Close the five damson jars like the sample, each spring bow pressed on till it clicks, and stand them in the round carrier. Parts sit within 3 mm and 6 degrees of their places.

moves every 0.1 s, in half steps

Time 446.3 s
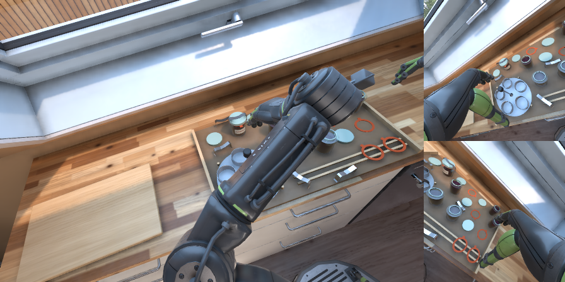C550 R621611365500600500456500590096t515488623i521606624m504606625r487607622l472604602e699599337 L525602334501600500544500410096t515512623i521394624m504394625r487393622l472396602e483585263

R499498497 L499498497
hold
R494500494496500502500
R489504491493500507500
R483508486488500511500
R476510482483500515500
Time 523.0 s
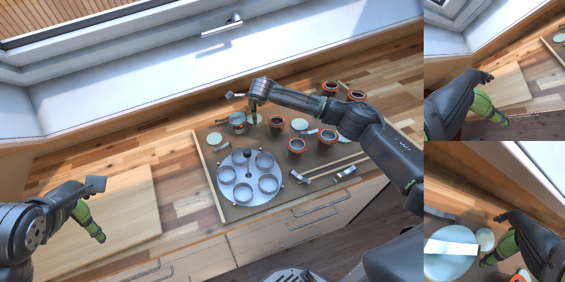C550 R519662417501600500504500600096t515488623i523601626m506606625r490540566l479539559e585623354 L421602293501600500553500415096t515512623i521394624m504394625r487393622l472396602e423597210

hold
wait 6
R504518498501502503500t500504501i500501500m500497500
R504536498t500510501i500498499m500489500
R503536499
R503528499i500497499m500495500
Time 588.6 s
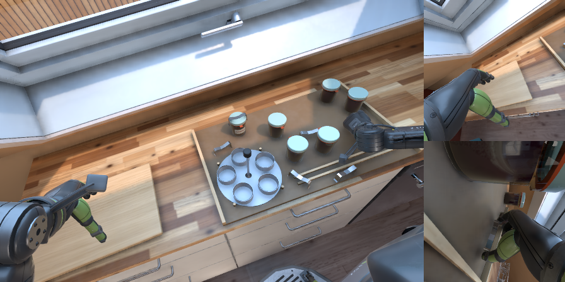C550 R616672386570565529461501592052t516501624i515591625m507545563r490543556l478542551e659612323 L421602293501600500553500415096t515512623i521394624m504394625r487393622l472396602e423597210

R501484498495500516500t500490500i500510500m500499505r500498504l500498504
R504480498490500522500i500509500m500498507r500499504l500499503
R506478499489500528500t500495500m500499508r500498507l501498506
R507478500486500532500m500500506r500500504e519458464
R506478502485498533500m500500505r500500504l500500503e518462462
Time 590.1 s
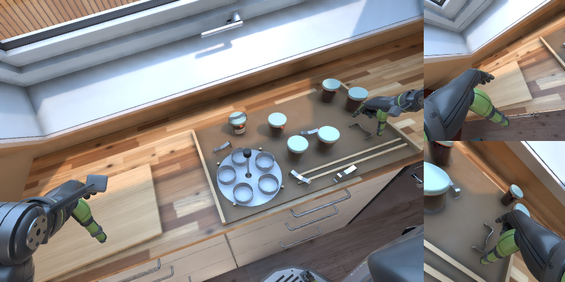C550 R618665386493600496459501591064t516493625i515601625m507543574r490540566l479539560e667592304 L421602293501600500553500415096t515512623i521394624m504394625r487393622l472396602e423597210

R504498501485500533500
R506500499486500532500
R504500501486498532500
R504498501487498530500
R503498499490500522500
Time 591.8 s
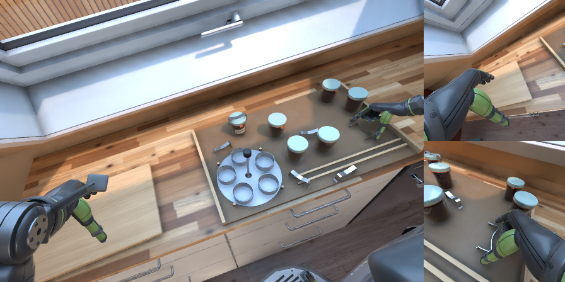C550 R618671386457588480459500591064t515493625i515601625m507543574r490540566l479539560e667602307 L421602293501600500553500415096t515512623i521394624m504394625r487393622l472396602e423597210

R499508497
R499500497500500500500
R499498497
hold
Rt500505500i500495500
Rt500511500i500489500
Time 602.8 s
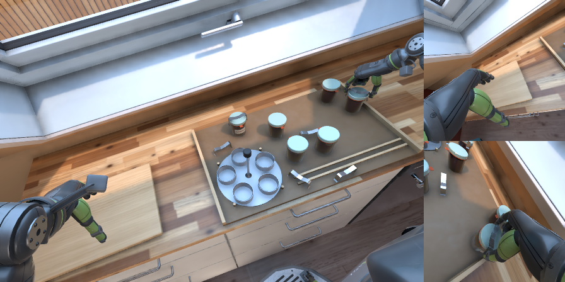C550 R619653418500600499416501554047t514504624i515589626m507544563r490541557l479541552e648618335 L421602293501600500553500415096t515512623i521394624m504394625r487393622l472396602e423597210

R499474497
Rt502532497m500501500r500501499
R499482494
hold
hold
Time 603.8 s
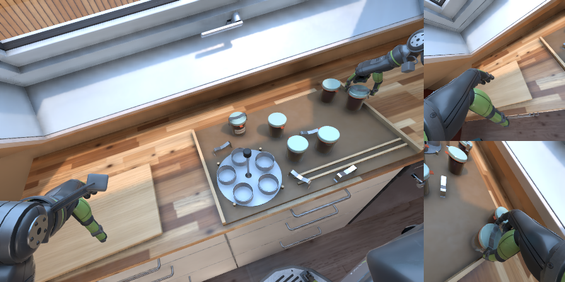C550 R619651418500600499416500554048t514504625i516589626m507545563r490543556l478542551e647618335 L421602293501600500553500415096t515512623i521394624m504394625r487393622l472396602e423597210

hold
R493472493500498500500
R483448489500494500500
R466424482502492501500
R451416477502492501500
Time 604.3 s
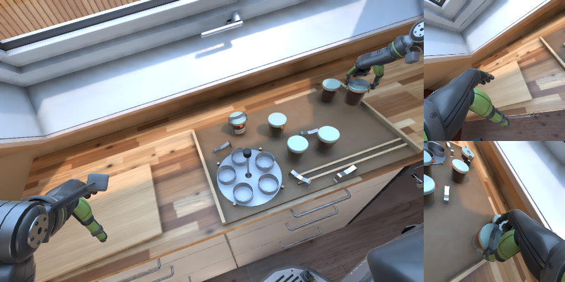C550 R614640416500600500414500551048t514504625i516589626m507545563r490543556l478542551e646616336 L421602293501600500553500415096t515512623i521394624m504394625r487393622l472396602e423597210

R435418472500492500500
R422428465500490500500
R414444460500484500500
R412460459500478500500
R405470459499472502500e471498519
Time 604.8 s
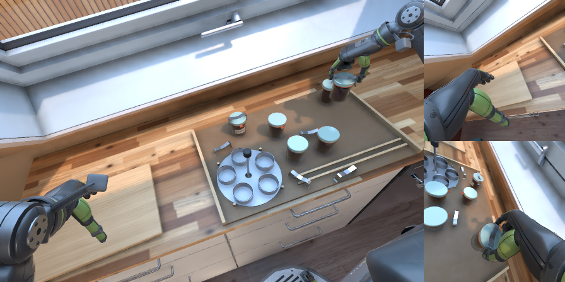C550 R593625406500600500407500537048t514504625i516589626m507545563r490543556l478542551e641615341 L421602293501600500553500415096t515512623i521394624m504394625r487393622l472396602e423597210

R402478457501470503500e467502521
R400486456501474503500e464508522
R401492454500478500500e462510521
R401494454500478500500
R402494457499478502500
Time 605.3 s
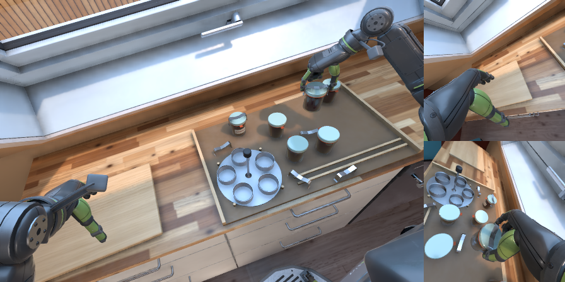C550 R566623395500600500401500515048t514504625i516589626m507545563r490543556l478542551e631616347 L421602293501600500553500415096t515512623i521394624m504394625r487393622l472396602e423597210

R400496456499480502500
R400496456500480500500
R403496455502480501500
R403498455501478503500
R403502455499474502500
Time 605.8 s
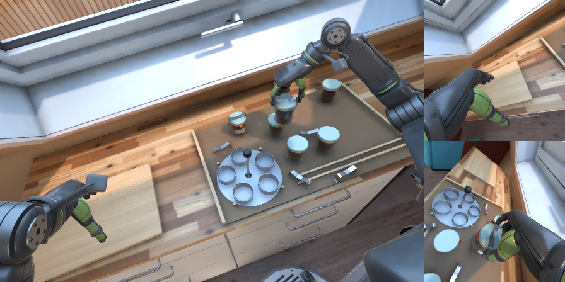C550 R539624384499600500400499495048t514504625i516589626m507545563r490543556l478542551e615618353 L421602293501600500553500415096t515512623i521394624m504394625r487393622l472396602e423597210

R402508457499470502500e424502514
R403514458502474501500e430504509
R408520458502480501500e432506505
R412530459499486502500e437514501
R414540460499490502500
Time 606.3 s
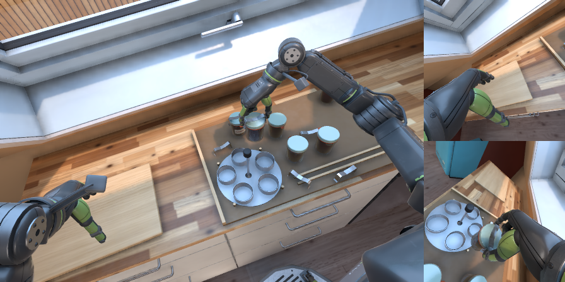C550 R513631373499600499403499475048t514504625i516589626m507545563r490543556l478542551e596620355 L421602293501600500553500415096t515512623i521394624m504394625r487393622l472396602e423597210

R425550465500492500500
R436552470502494501500
R454548479502494501500
R473534487
R490514493
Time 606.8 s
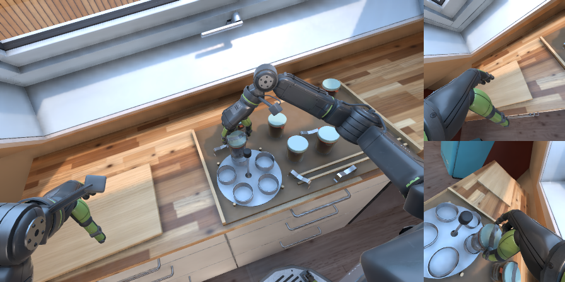C550 R499643367499600500405499470048t514504625i516589626m507545563r490543556l478542551e585626354 L421602293501600500553500415096t515512623i521394624m504394625r487393622l472396602e423597210

hold
hold
hold
hold
hold
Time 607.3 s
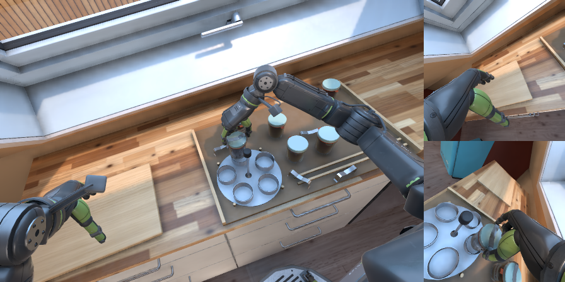C550 R499643367499600500405499470048t514504625i516589626m507545563r490543556l478542551e585626354 L421602293501600500553500415096t515512623i521394624m504394625r487393622l472396602e423597210

R506496499
R507496500
hold
hold
hold
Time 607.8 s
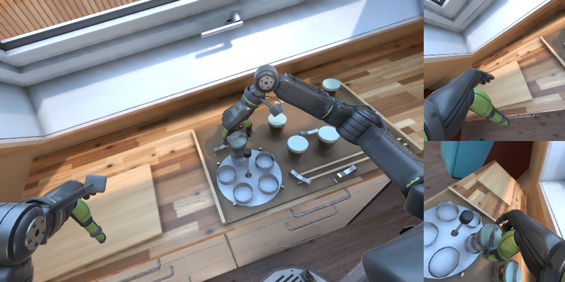C550 R499643368499600500405499470048t514504625i516589626m507545563r490543556l478542551e586627354 L421602293501600500553500415096t515512623i521394624m504394625r487393622l472396602e423597210

R507502497
R509510497
R509516497
R507516500
R506522499
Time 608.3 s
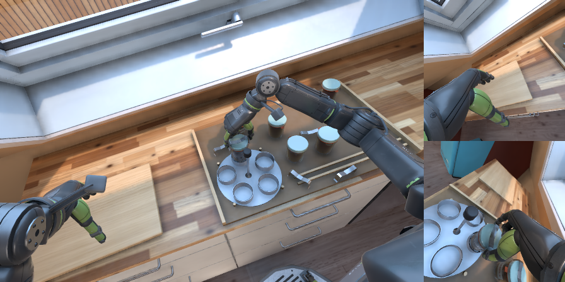C550 R501648367499600500405499470048t514504625i516589626m507545563r490543556l478542551e588629353 L421602293501600500553500415096t515512623i521394624m504394625r487393622l472396602e423597210

R504526498
R501524498
R501516498
R503506499
hold
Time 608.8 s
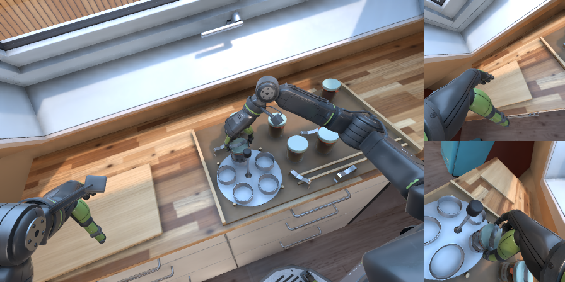C550 R500652367499600500405499470048t514504625i516589626m507545563r490543556l478542551e588632353 L421602293501600500553500415096t515512623i521394624m504394625r487393622l472396602e423597210

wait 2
R504504498t501524499i501476499
R504506498t500508500i500492500
Rt500499500i500501500
Rt500497500i500503500
Rt500495500i500505500
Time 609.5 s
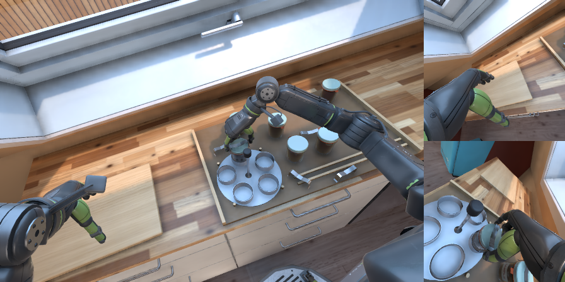C550 R500653367499600500405499470051t514502624i515592625m507545563r490543556l478542551e588632353 L421602293501600500553500415096t515512623i521394624m504394625r487393622l472396602e423597210

Rt501489500i500510500m500499505r500500503l501498503
Rt501491500m500499506r500499504l500499503
Rt501495500i500504500m500500506r500498507l500499504
Rm500500506r500499504l500499502
Rm500499505r500500504l501497504
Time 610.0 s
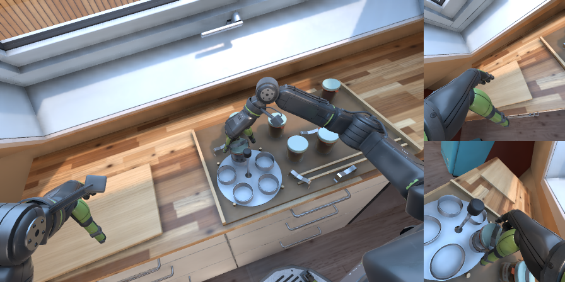C550 R501653367499600500405499470065t515492624i515601625m507544570r490541562l478541555e589632352 L421602293501600500553500415096t515512623i521394624m504394625r487393622l472396602e423597210

Rr500500502l501498503
Rm500500502r500500502l501499503
R503494499r500500502
R503476499r500500502
R502456501r500499501l500500501
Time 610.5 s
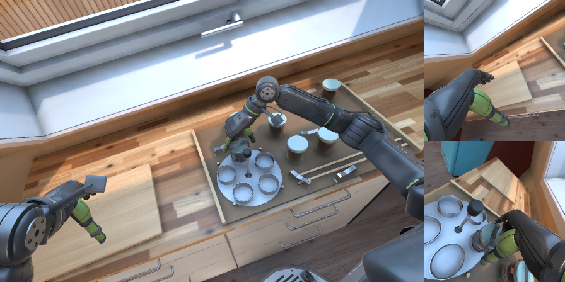C550 R501652367499600500405499470064t515493624i515601625m507544574r490541565l479539559e588631353 L421602293501600500553500415096t515512623i521394624m504394625r487393622l472396602e423597210

R495446504500498500500r500499501
R486450510500496500500
R467468524500490500500
R451486535499484497500
R446498539499482497500
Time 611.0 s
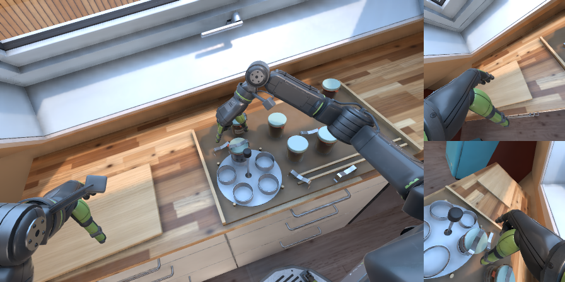C550 R493642372500600499407500463064t515493624i515601625m507544574r490540566l479538559e576622353 L421602293501600500553500415096t515512623i521394624m504394625r487393622l472396602e423597210

R449502538501484498500
R464520526503488499500
R480538516
R495558508502498501500
R502572504
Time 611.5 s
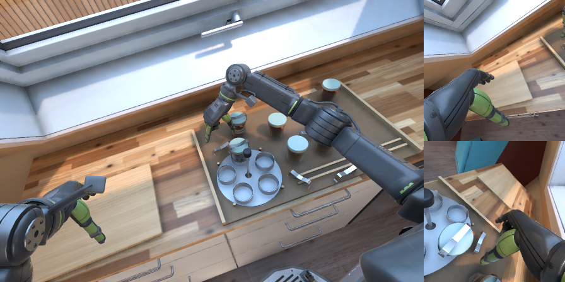C550 R484650379501600499411500455064t515493624i515601625m507544574r490540566l479538559e561617348 L421602293501600500553500415096t515512623i521394624m504394625r487393622l472396602e423597210

R504566501500500500500
R503548499
R502524497
hold
hold
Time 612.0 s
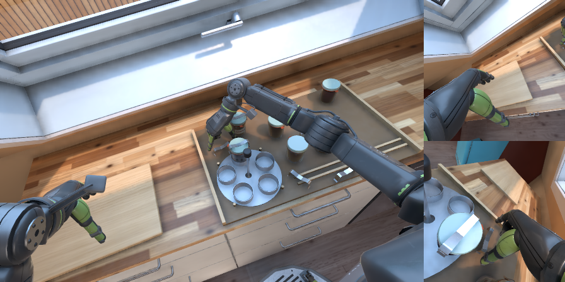C550 R484661379501600499411500455064t515493624i515601625m507544574r490540566l479538559e561623347 L421602293501600500553500415096t515512623i521394624m504394625r487393622l472396602e423597210

hold
hold
hold
R503512499
R503522499502500501500
R503524499
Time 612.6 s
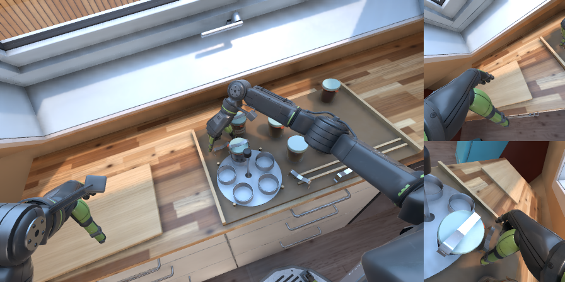C550 R484664379501600500411500455064t515493624i515601625m507544574r490540566l479538559e561625347 L421602293501600500553500415096t515512623i521394624m504394625r487393622l472396602e423597210

R503518499
R504516498e498500499
R504514498
R503508499
hold
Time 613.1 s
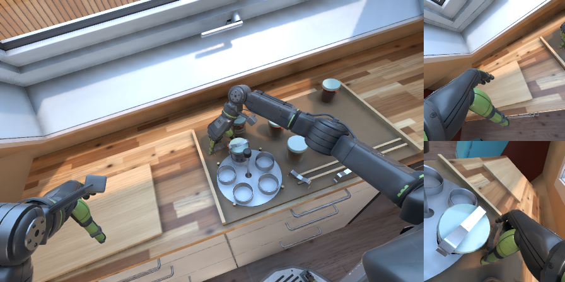C550 R484668379501600500411500455064t515493624i515601625m507544574r490540566l479538559e562626347 L421602293501600500553500415096t515512623i521394624m504394625r487393622l472396602e423597210

R504496498
hold
hold
Rt500505500i500496500
Rt500511500i500490500
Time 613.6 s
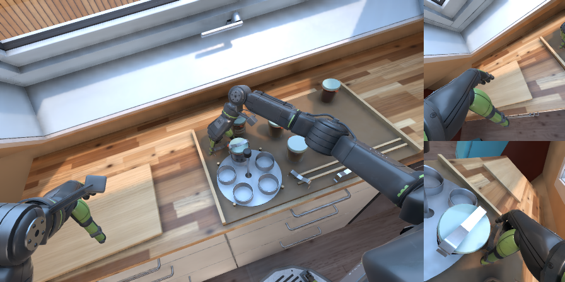C550 R484668379500600500411500455063t515494625i515599626m507544574r490540566l479538559e562626347 L421602293501600500553500415096t515512623i521394624m504394625r487393622l472396602e423597210

Rt500511500i500489500
Rt500510500i500490500
Rt500502500i500497500l500501500
Rt501514501i501486501m500500498r500500498l500501498
Rt502527499i502474499m500500497r500500497l501500497
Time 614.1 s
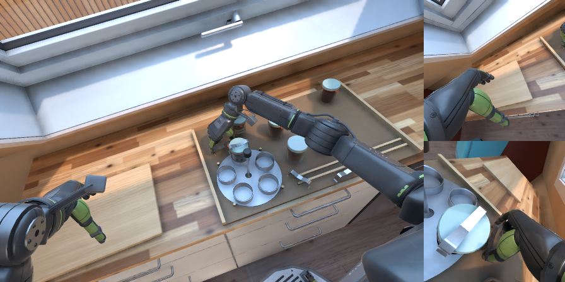C550 R484668379500600500411500455049t515503625i515590626m507544574r490540566l479539559e562626347 L421602293501600500553500415096t515512623i521394624m504394625r487393622l472396602e423597210

Rt502532497i502469497m500500497l501500497
Rt501533496i502468496m500500497r500500497l501501497
R503490499m500500497r500500497l500500498
R503478499m500500497l500500498
R504460498t502531496m500500497r500500497l500500498
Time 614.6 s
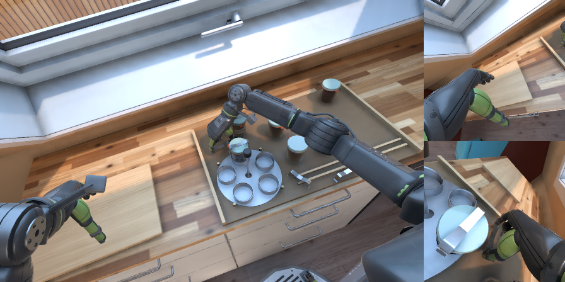C550 R484666380500600500411500455047t515505625i515589626m507544569r491540561l479539555e562625347 L421602293501600500553500415096t515512623i521394624m504394625r487393622l472396602e423597210

R504442498
R506418499500502500500m500500497r500500497l500501498
R510402499
R530408505500504500500m500500497r499501498l500501498
R552428512500504500500
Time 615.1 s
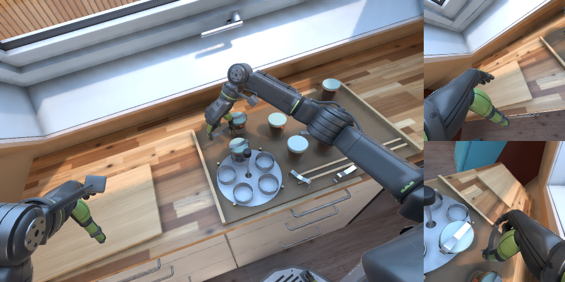C550 R486646380500600500410501456047t515504625i515589626m507544565r490540558l479540552e563616349 L421602293501600500553500415096t515512623i521394624m504394625r487393622l472396602e423597210

R579458521500506500500
R599480527499508502500m500501499r500502499l500501499e586512526
R610494529497508501500
R611498528498508499500
R608498528500508500500
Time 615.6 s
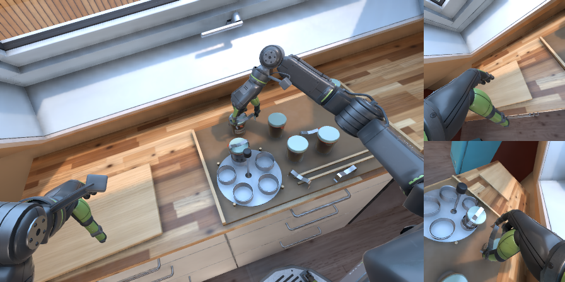C550 R511640387500600500407500463047t515504625i515589626m507545563r490542556l478542551e586619355 L421602293501600500553500415096t515512623i521394624m504394625r487393622l472396602e423597210

R608498528500508500500
R604500528500510500500
R596506525500510500500
R572516518
R539520509
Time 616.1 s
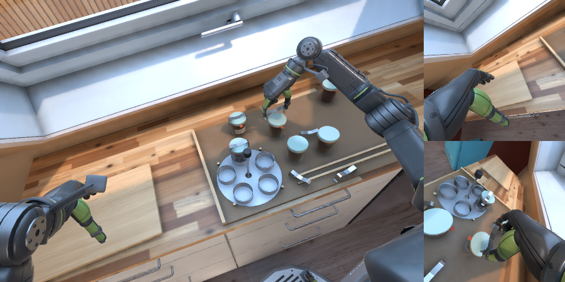C550 R537642394500600500405500470047t515504625i515589626m507545563r490542556l478542550e605623354 L421602293501600500553500415096t515512623i521394624m504394625r487393622l472396602e423597210

R515514503
hold
hold
hold
hold
hold
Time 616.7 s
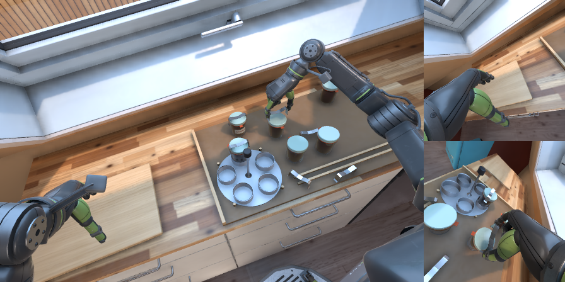C550 R539644395500600500405500470047t515504625i515589626m507545563r490542556l478542550e606624354 L421602293501600500553500415096t515512623i521394624m504394625r487393622l472396602e423597210

R502506497506500499500e510496499
R501514496511500498500e517502497
R501522496508502498500
R502528497
R504528498502500501500
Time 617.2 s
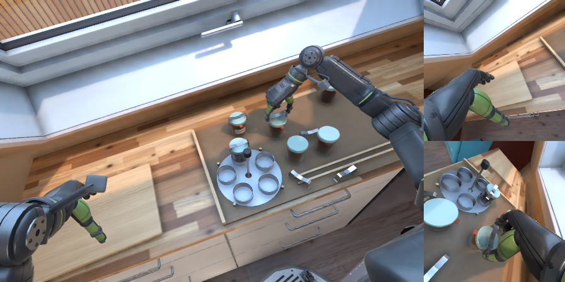C550 R539649394501600505405503470047t515504625i515589626m507545563r490542556l478542551e609625353 L421602293501600500553500415096t515512623i521394624m504394625r487393622l472396602e423597210

R501526498
R501524498
R501522498
R504526498
R503534499499500497500
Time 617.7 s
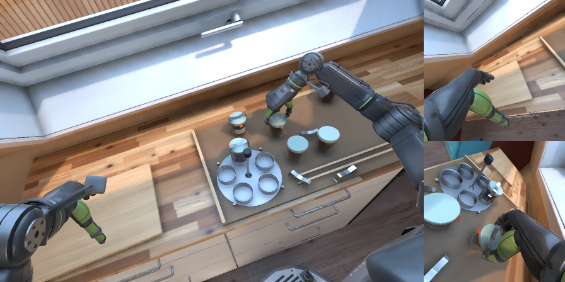C550 R538653394499600507405501470048t514503624i515588626m507545563r490542556l478542550e610628352 L421602293501600500553500415096t515512623i521394624m504394625r487393622l472396602e423597210

hold
R504528501
R506514502
R506498502
R504486501
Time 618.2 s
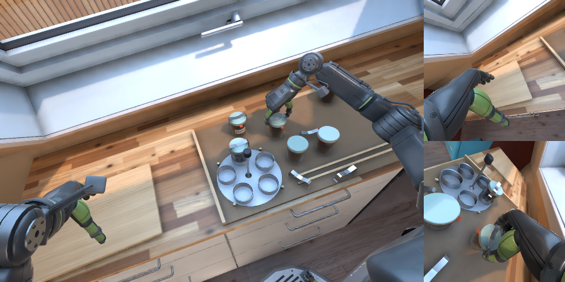C550 R538653394500600506405502470048t515503624i515588626m507545563r490542556l478542551e610628352 L421602293501600500553500415096t515512623i521394624m504394625r487393622l472396602e423597210

R504476501
R504474498
hold
hold
hold
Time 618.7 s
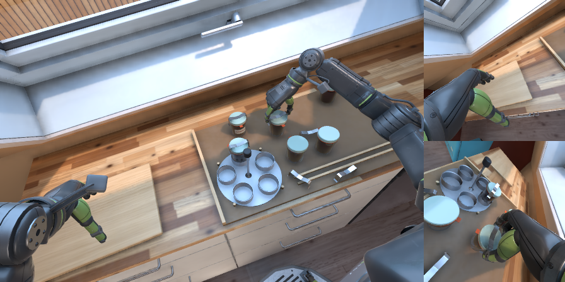C550 R539650394501600506405503470048t515503624i515588626m507545563r490542556l478542550e610626353 L421602293501600500553500415096t515512623i521394624m504394625r487393622l472396602e423597210

R501494498
hold
hold
hold
hold
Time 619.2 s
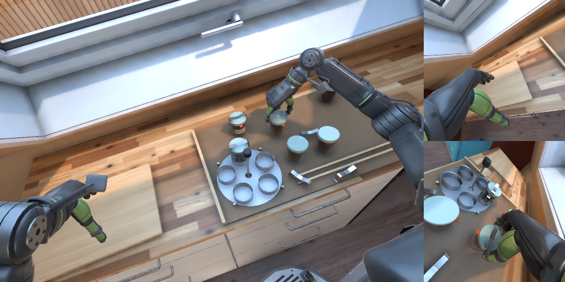C550 R539650395501600506405503470048t515503624i515588626m507545563r490542556l478542550e610626353 L421602293501600500553500415096t515512623i521394624m504394625r487393622l472396602e423597210

hold
R501472498
R501446498
R499418497
R499402494
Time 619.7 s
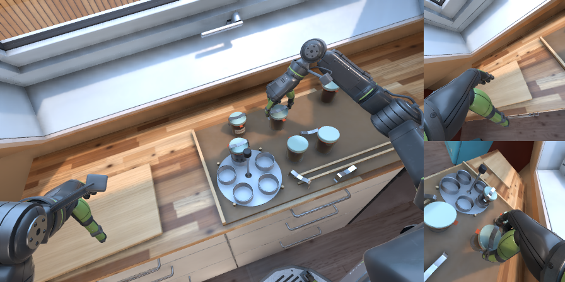C550 R539640395501600506405503470048t515503624i515588626m507545563r490542556l478542551e608622354 L421602293501600500553500415096t515512623i521394624m504394625r487393622l472396602e423597210

R496396492
R490400486
R473420472498500499500
R454444458e467472502
R438468442e470486502
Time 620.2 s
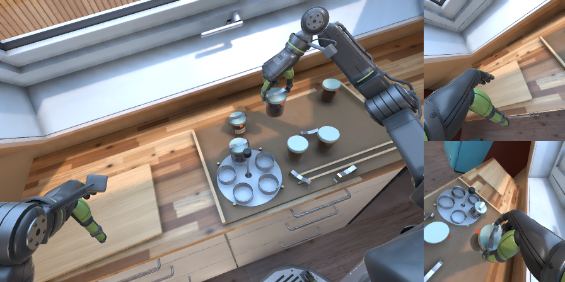C550 R533618389502600505405503470048t515503624i515588626m507545563r490542556l478542550e600610356 L421602293501600500553500415096t515512623i521394624m504394625r487393622l472396602e423597210

R427486433
R423494428499502502500
R421496427
R421496427
R421496427
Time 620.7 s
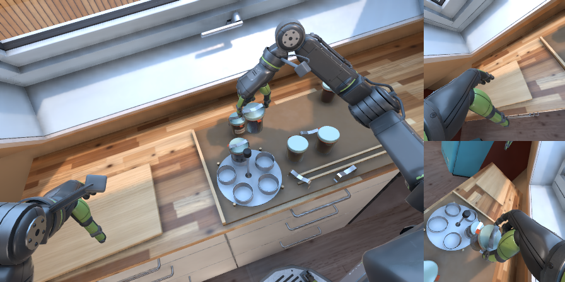C550 R511617371502600505404503471048t515503624i515588626m507545563r490542556l478542550e589611356 L421602293501600500553500415096t515512623i521394624m504394625r487393622l472396602e423597210

R425496429497500501500
R425496429
R427502433e447494489
R434514437499502502500
R451538454
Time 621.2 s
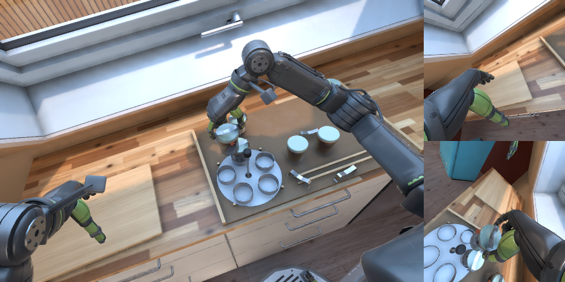C550 R491619353502600504404503472048t515503624i515588626m507545563r490542556l478542550e575611354 L421602293501600500553500415096t515512623i521394624m504394625r487393622l472396602e423597210

R470562469
R487580487
R498586496
R503568499
R504546498
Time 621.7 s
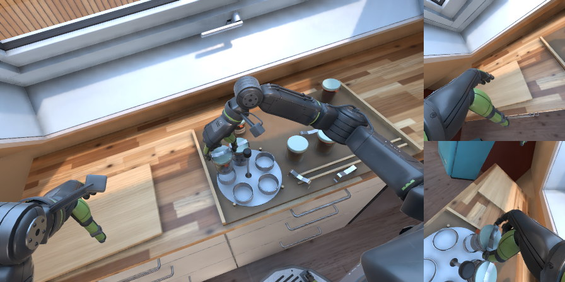C550 R486639349501600503404502472048t515503624i515588626m507545563r490542556l478542550e575623352 L421602293501600500553500415096t515512623i521394624m504394625r487393622l472396602e423597210

R504520498
hold
hold
hold
hold
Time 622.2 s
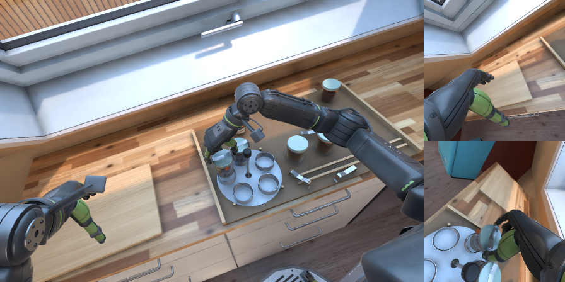C550 R486642348501600503404502472048t515503624i515588626m507545563r490542556l478542550e576625352 L421602293501600500553500415096t515512623i521394624m504394625r487393622l472396602e423597210

hold
hold
R508504498498500499500
R510512499497500498500
R510516499
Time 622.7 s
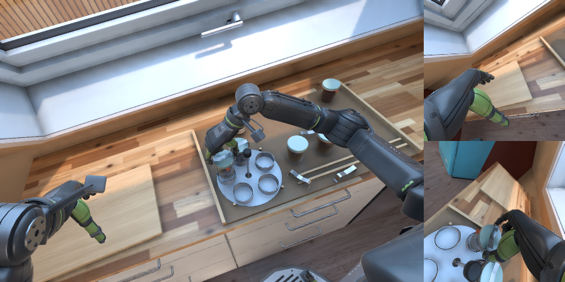C550 R487644348502600502404503472048t515503624i515588626m507545563r490542556l478542550e576626352 L421602293501600500553500415096t515512623i521394624m504394625r487393622l472396602e423597210

R507516500
R504522498
R501526498
R504526501
R504518501
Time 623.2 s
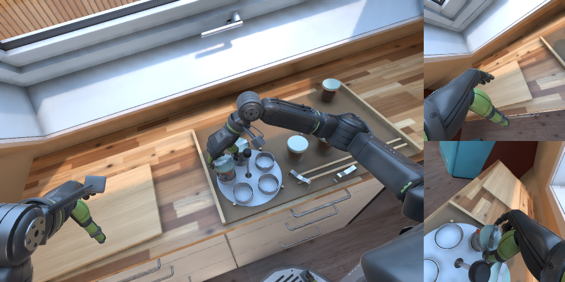C550 R487650349502600502404502472048t515504624i515588626m507545563r490542556l478542550e578630351 L421602293501600500553500415096t515512623i521394624m504394625r487393622l472396602e423597210

R506508499
hold
hold
R503500499t501524499i501476498
R503502499t500508500i500492500
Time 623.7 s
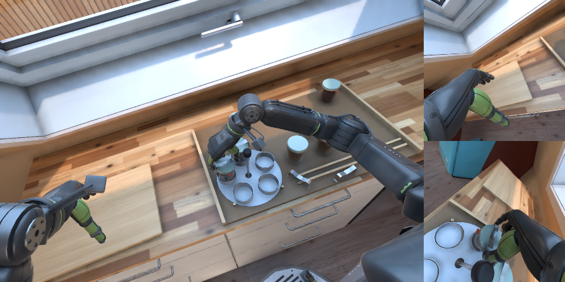C550 R487652349502600502404502472048t515504624i515588626m507545563r490542556l478542550e578631351 L421602293501600500553500415096t515512623i521394624m504394625r487393622l472396602e423597210

Rt500499500i500501500
Rt501497500i501503500
Rt501495500i501505500
R503500499t501489500i501511500m500499505r500500503l500499503
Rt500492500i500510500m500499506r500499504
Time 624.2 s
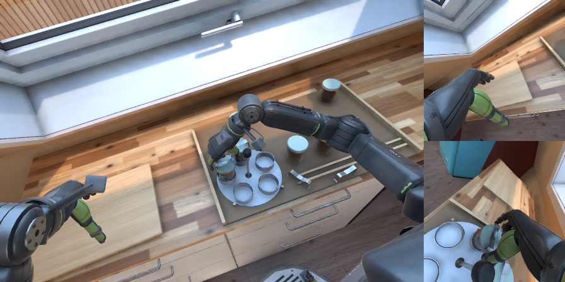C550 R487652349502600502404503472058t515497624i515596626m507545564r490542557l478542551e578631351 L421602293501600500553500415096t515512623i521394624m504394625r487393622l472396602e423597210

Ri500505500m500500506r500500505l501498506
Rm500500506r500500504l500499503
Rt500501500m500500505r500500504
Rr500500502l500500502
R503496499m499500502r500500502
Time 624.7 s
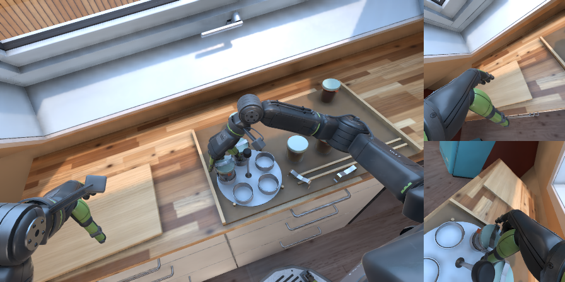C550 R487652349502600502404503472064t515493624i515600626m507544573r490542563l478540556e578631351 L421602293501600500553500415096t515512623i521394624m504394625r487393622l472396602e423597210

R504492498
R504470498500494500500r500499501l500500502
R504446501500484500500r500499501
R513418506500474500500
R524406511498464499500r500499501l501500501
